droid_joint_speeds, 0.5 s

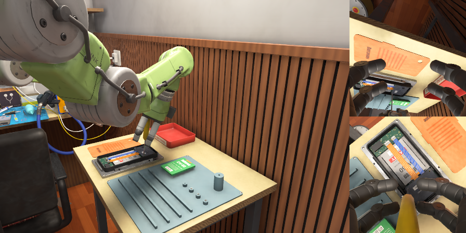R joints -27 42 -9 66 154 133 119, 498 119 892, -28 29 -92, 72 69 0, 23, tips 18 -20 131, 18 19 131, -18 19 130, -18 -20 131. L joints 30 -3 60 40 158 130 -60, 505 324 896, 9 -41 -91, 98 22 0, 60, tips 18 38 139, 18 -38 139, -18 -38 138, -18 38 138. Torso joints 769. Base. Camera 116 -478 1218, 61 72 -34, 76 -65 0

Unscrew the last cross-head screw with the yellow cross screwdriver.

[-0.09, -0.07, 0.04, 0.11, -0.25, 0.01, 0.04, 0.81, 0.000, 0.000, 0.000, 0.000, 0.000, 0.000, 0.000, 0.000, 0.000, 0.000, 0.000, 0.000, 0.00, 0.00, 0.00, 0.00, 0.00, 0.00, 0.00, 0.53, 0.000, 0.000, 0.000, 0.000, 0.000, 0.000, 0.000, 0.000, 0.000, 0.000, 0.000, 0.000, 0.000, 0.000, 0.000, 0.000]
